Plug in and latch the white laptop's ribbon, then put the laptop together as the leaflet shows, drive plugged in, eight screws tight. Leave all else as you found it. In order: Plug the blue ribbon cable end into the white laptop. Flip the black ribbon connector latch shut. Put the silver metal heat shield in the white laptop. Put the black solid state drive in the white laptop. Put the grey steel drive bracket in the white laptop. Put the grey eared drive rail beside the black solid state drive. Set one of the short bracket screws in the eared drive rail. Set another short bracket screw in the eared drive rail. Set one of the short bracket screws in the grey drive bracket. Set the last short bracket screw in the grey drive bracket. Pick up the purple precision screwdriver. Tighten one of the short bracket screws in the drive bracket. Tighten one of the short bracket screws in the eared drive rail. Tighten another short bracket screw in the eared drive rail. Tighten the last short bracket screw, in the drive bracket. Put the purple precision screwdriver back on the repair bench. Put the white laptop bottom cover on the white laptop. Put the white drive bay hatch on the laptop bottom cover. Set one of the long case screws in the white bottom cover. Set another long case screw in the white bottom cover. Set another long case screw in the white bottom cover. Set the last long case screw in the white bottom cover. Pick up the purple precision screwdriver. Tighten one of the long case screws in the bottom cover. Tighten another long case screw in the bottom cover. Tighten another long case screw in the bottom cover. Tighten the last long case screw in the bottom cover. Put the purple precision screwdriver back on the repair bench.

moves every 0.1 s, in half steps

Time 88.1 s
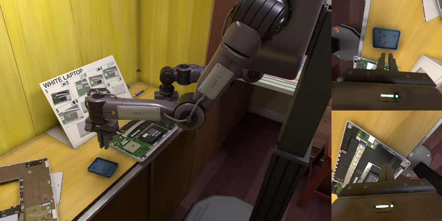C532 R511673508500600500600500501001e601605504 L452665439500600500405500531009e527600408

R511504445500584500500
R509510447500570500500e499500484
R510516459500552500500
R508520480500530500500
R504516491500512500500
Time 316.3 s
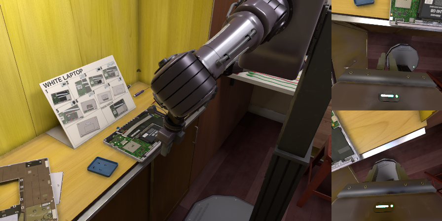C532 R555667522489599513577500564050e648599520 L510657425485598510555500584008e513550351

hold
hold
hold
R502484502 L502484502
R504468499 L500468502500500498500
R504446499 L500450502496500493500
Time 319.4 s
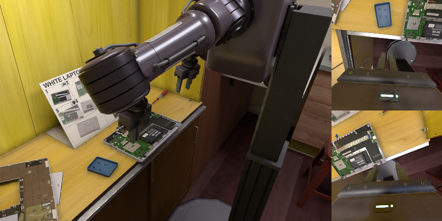C532 R528639515489599513577500564050e618602486 L482639419493600504554500584008e484547345

hold
hold
hold
L504498501
R500502500 L500502500
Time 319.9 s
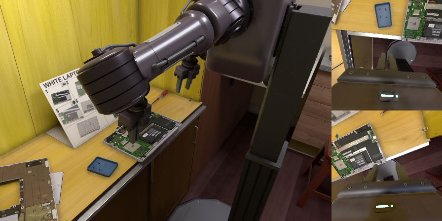C532 R529639514489598513577500564050e618602486 L482639419493600505554500584008e484547345

R500512500e496514501 L500512500e500514500
R502526500e498528498 L502526500e500528500
R504538501e498538500 L504536501e500538500
R502546502e501540506 L502546502e498542502
R502548502e501542506 L502546502e498544502
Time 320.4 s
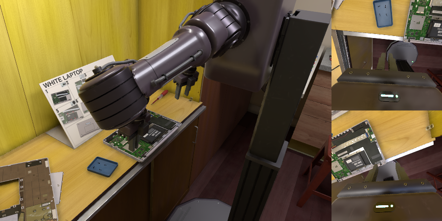C532 R528649514489599513577500564050e618609487 L482649419493600504554500584008e484554346

R502544500e501542504 L502542502e500544500
R502540500e498542500 L502540500e500542500
R502540500e498542498 L502540500e500540500
R502538500e498542498 L502538500e500540500
R502538502e498542498 L502538502e500542500
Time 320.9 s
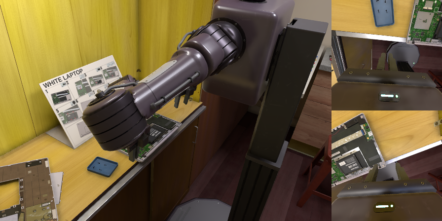C532 R528660514489598513577500564050e618620487 L482660419493600505554500584008e484566345

R502540502e498542498 L504540501e500542500
R504540499e498540500 L504540501e500542500
R504538499e498540500 L502536500e500540500
R502538502e498540498 L502536500e500540500
R502536502e497542497 L502534502e498540500
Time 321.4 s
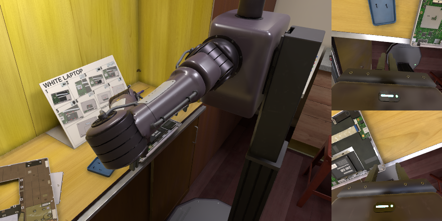C532 R529671514489599513577500564050e618631487 L482671419493600505554500584008e484577345

R502528500e494544489 L502528502e498538500
R502514500e494528491 L502514500e500522500
hold
hold
hold
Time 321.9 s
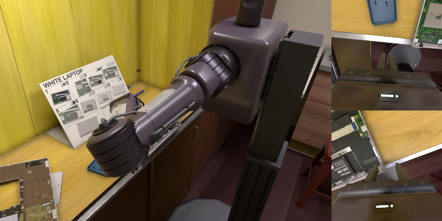C532 R529674514489599513577500564050e618637486 L482674419493600505554500584008e484582345

hold
R500498502500500500497
R494490511500502500500
R485482526498506500500
R469484547496516501500
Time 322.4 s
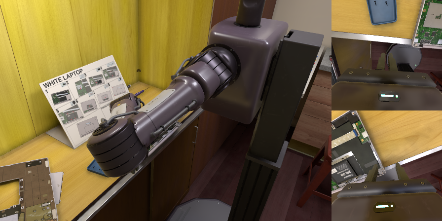C532 R527672517489599513578500563050e614638484 L482674419493600505554500584008e484582345

R453488569496526501500
R444490583494532501497
R443492590492538502500
R443492588492544502497 L502498502
R443490588492548502500
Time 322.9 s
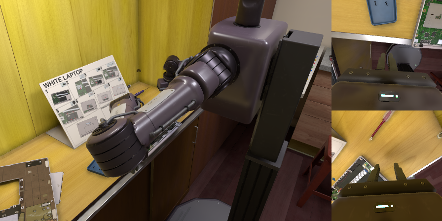C532 R510669541493599508595505530041e588642490 L482674419493600505554500584008e484582345

R443490590494552499497
R442490590494554499500
R442492590494554499497
R443492588494552499500
R443490590494550499497
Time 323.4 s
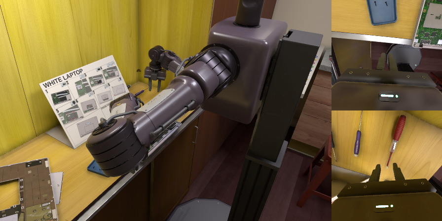C532 R493667565497600503598503480032e567637510 L482674419493600505554500584008e484582345

R443490590496548499500
R443492588498544498500
R445496585498538498500
R452502574498530498500
R463510559500522500500
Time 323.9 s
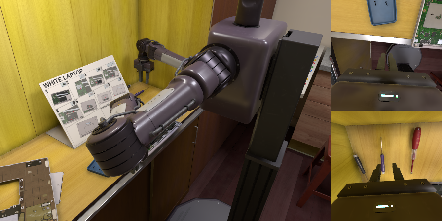C532 R479666586500600499586499449032e550621529 L482674419493600505554500584008e484582345

R483518534502512500500
R497520515502506500500
R503514503
R502504502500500502500
hold
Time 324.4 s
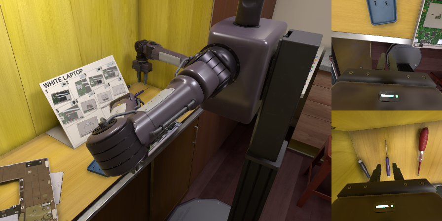C532 R476670590500600500583499444032e547616533 L482674419493600505554500584008e484582345

hold
hold
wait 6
R504512499
R506528499
R506542499
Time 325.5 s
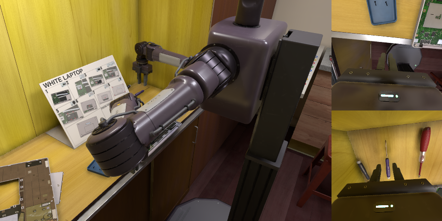C532 R477673590500600500583500444032e547616533 L482674419493600505554500584008e484582345

R506546501
R506542501
R504534499
R502524500
R502516500
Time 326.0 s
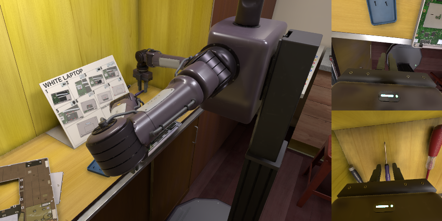C532 R477684590500600499583499444032e546615533 L482674419493600505554500584008e484582345

hold
hold
R503498497500502502491
hold
R504500499500500500500
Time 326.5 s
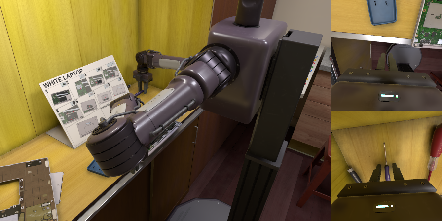C532 R477685590500600500582500443032e547615533 L482674419493600505554500584008e484582345

hold
R502498500500500500491
hold
R503498497500500500494
hold
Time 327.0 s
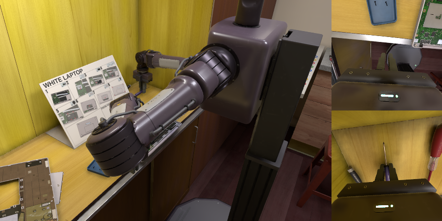C532 R477685590500600500582500443012e546615533 L482674419493600505554500584008e484582345

R504498499
hold
R504498499500500500495
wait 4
R503496497
hold
hold
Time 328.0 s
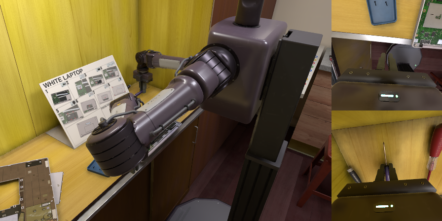C532 R477685590500600500582500443012e547616533 L482674419493600505554500584008e484582345

hold
hold
R502498500e501490512
Re503490516
R504492499 L501496506500500500527
R503478497500500502500 L500490520500502500500
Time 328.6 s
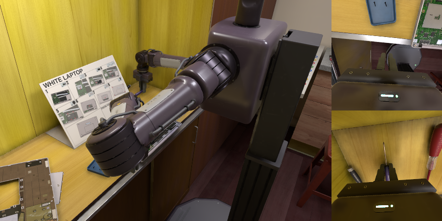C532 R477684590500600500582500443012e548615535 L482673420493600505555500584008e484582345

R504468489501502506500 L498484539503506497500
R508464470505506513500 L496478560507514494500
R512464452506508519500 L496470578512522491500
R514470440508510527500 L497464593518532488500e465516546
R515478435511514532500 L495460603523540485500e461502549
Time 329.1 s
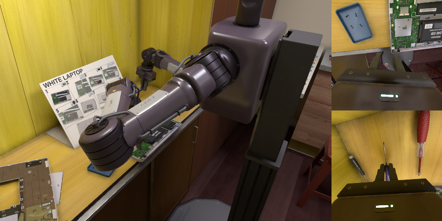C532 R479675579482598507577518438012e557630521 L480666440503599516570486570035e477589355

R515484435509516533500 L494458608530546486500e467500546
R512486440507514533500 L496458605534550487500e474506542
R511486445508512535500e560532428 L495458603537550490500e478512541
R511486447508512535500 L495458603539546492500e481514543
R511484447506512536500 L495458603541544493500
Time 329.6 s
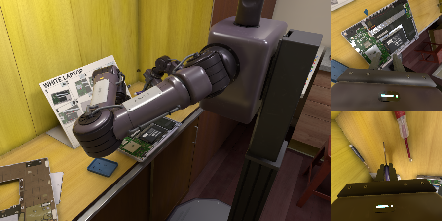C532 R482671563454587518558545432012e575641500 L479655469527587541589461524035e470590367

R511484447506512536500e565510433 L497458601542544495500
R511484447506512536500e568504434 L495456603543542499500
R511484447504512538500e566498435 L494454606543538501500
R511484447502510538500e573494450 L495458603541530501500
R513482444502508536500e577488459 L500466596535524501500
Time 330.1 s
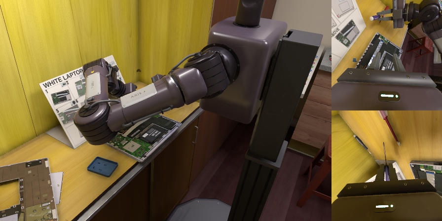C532 R485667548430565528531563429012e594641482 L477643497546567558589461476035e465595383

R514480440502508536500e581482468 L508484576525516501500
R517480437502508538500e578478465 L514500556517510503500
R518480433502506536500e564472454 L516510535
R518478433503506532500e555470462 L514510519
R516482441501504524500e550476485 L508508507
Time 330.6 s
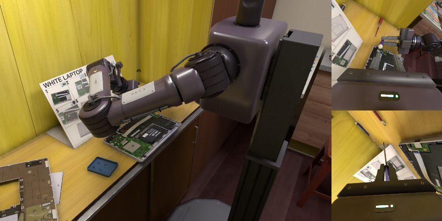C532 R488662532415542533506570429012e615634470 L480644509549562561587464466035e464598394

R513488454501502514500e535482491
R509492467500500508500e518488488 L500500500500500500500
R508494478e508492488
R506496489500500500500e503496495 L502498500
hold
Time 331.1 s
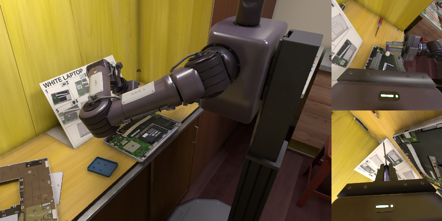C532 R491660524413535534501570429012e621630468 L480644509549561562587464466035e464598394

hold
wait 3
R500500500 L502498498
hold
hold
hold
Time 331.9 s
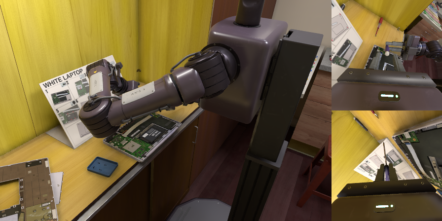C532 R490660524413536534501570429012e620630468 L480644509549561562587464466035e464598394

L513508512
L521522524
L530532535
L535536538
L531534532
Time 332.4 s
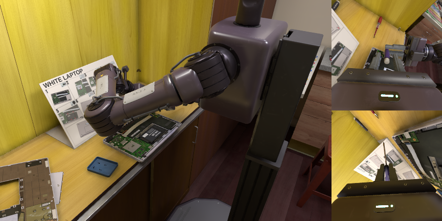C532 R490660524413536534501570429012e620630468 L485651515550561561587464466035e466602400

L524526526
L516518519
L513512512
L508504507
hold
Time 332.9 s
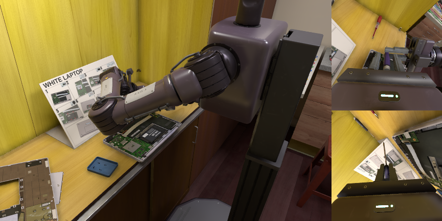C532 R490660524413536534501570429012e620630468 L489656520549561561587464466035e467604404

hold
L502500498500500500464
hold
hold
L502498500
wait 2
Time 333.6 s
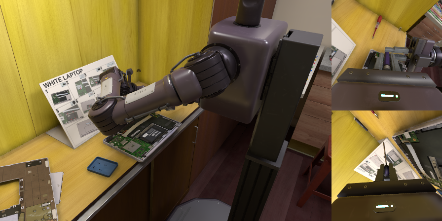C532 R490660524413536534501570429012e620630468 L489656520550561561587464466016e467604404

hold
hold
hold
hold
R502498500500500500520
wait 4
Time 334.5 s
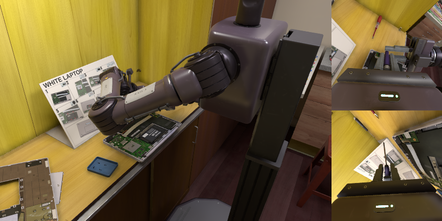C532 R490660524413536534501570429027e620630468 L489656520550561561587464466015e467604404

hold
R502500500
hold
R507496496
R521492492
R532486487
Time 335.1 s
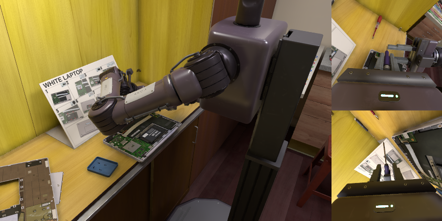C532 R493659523413536534501570429032e622629467 L489656520550561561587464466015e467604404

R540482485
R538484486
R529488490
R515492495
R505496497
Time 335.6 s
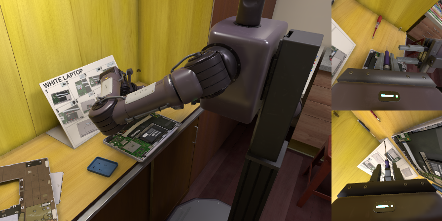C532 R500656520413536534501570429032e630624464 L489656520549561561587464466015e467604404

hold
R502500500
hold
R506502507
R508506519502500498500
R510510527501498487500
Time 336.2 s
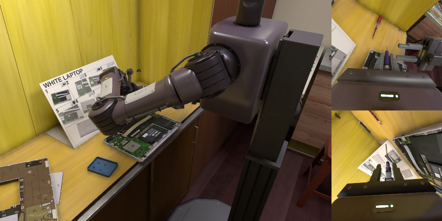C532 R501657522413536535501571429032e630624465 L489656520549561561587464466015e467604404

R514514528503494475500
R520514524505492466500
R524516517504490460500
R527516511503488458500
R529514504503486458500
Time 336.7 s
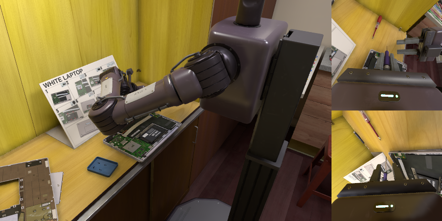C532 R507661528428564529533567433032e628628472 L489656520549561561587464466015e467604404

R531512500501484459500e484524542
R529510494499484459500e485526552
R531512491499484457500e481526557
R530510489499482457500e475524556
R530508487498482460500e469522546
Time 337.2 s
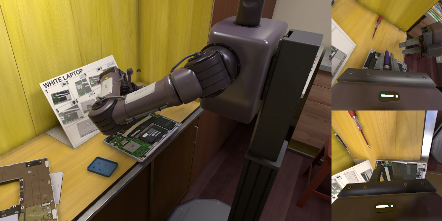C532 R514664527452585520563550441032e624634485 L489656520549562561587464466015e467604404

R532508485496482460500e462522531
R534508487494480460500e454522516
R532506479490478461500e451520508
R532506479490480463500e455516508
R533506483492480465500e460512506
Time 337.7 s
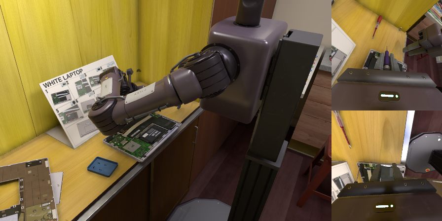C532 R522666523482598507586519453032e614639490 L489656520549561561587464466015e467604404

R534504485492482471500e468510503
R532502485493486477500e479506498
R527504484495492485500e493502497
R524502487
R518502490
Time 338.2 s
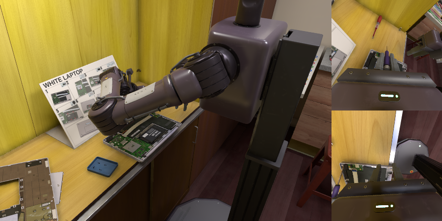C532 R530667519500600501593500462032e611640490 L489656520550561561587464466015e467604404

hold
hold
hold
hold
hold
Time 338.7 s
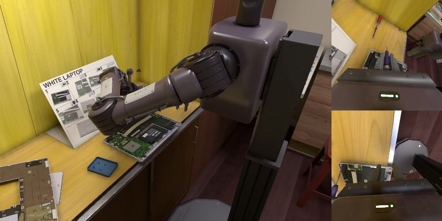C532 R531668518500600501592500462032e613639489 L489656520549561561587464466015e467604404

R502492498 L502492500
R502482498e496486501 L502482500e500484502
R502472500e496470501 L502472498e500470502
R502464500e496462501 L502464498e500462502
R502456500e494462501 L502456498e500460502
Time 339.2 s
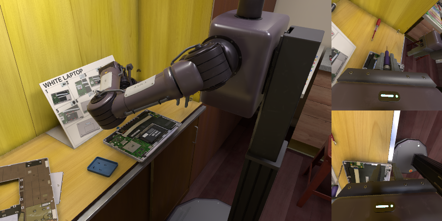C532 R531661518500600501592500462032e613634489 L489649520549561561587464466015e467599404

R502448500e490462502 L502446500e498456502
R502452500e492462502 L502450500e498456502
R502458498e494462501 L502458498e498458502
R502460498e496462501 L502460498e500460502
R502462500e496460501 L502460500e501460504
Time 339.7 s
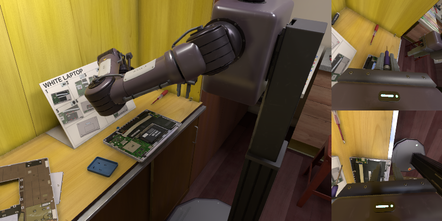C532 R530648518500600501592500462032e612623490 L489636520549561561587464466015e467587404

R502460500e496460501 L504460499e501460504
R502458500e494460501 L504458499e500458502
R502460500e496460501 L502458500e500458502
R502460498e496460501 L500458498e500460502
R502458498e494460501 L502458498e500460502
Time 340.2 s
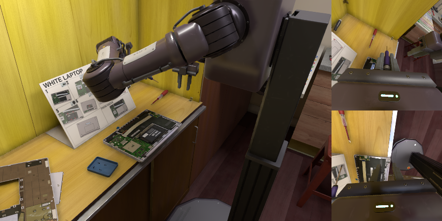C532 R531637518500600501592500462032e612612490 L489625520549561561587464466015e467576404

R502456500e494460501 L502458500e500458502
R502458500e496460501 L502458500e499458504
R502460500e496460501 L502458500e500458502
R502460500e496460501 L502458498e500458502
R502458498e494460501 L502458498e500458502
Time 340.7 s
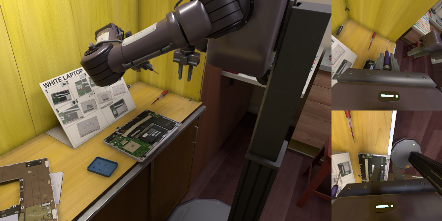C532 R530626518500600501592500462032e612600490 L489614520549562561587464466015e467565404

R502458498e496460501 L502458500e500458502
R502458500e496460501 L504458499e501458504
R504464499e498460500 L504462499e501460504
R504474499e500460500 L502472498e503464503
R502484498e498474500 L502482498e503478503
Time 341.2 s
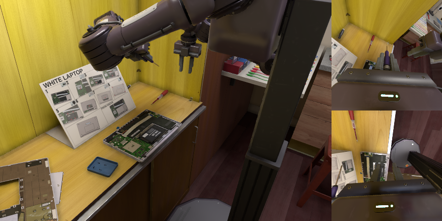C532 R531617518500600501592500462032e613589489 L489605520550562561587464466015e467554404

Le501492504
hold
R502496500 L500498500
R502496500
hold
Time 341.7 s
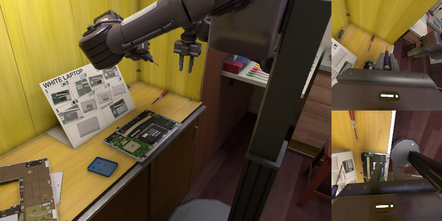C532 R531616518500600501592500462032e613588489 L489605520550561561587464466015e467553404

B498500500
B489500500
B476500500
B470500500
B477500500
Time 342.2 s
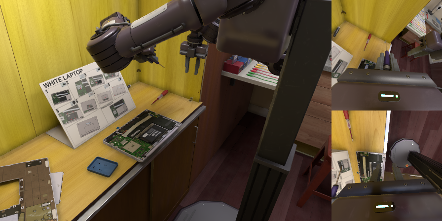C532 R539616513500600501592500462032e621587485 L498604515549561561587464466015e474553399

hold
hold
hold
hold
hold
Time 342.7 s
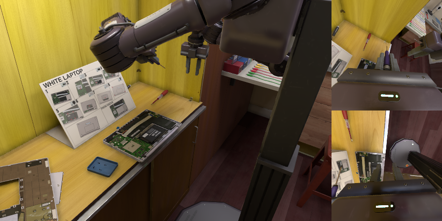C532 R538617514501600501592500462032e621588484 L496605516550561561587463466015e476553399

hold
hold
hold
hold
hold
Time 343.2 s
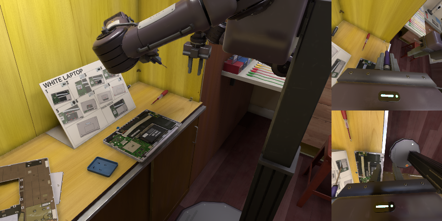C532 R540616512500600501592500462032e622588484 L498604515549561561587464466015e476553399

R500500500 L497500495491492494500
L498500482479480486500
L494520473464464477500
L489542470453450469500
L486550470445440465500
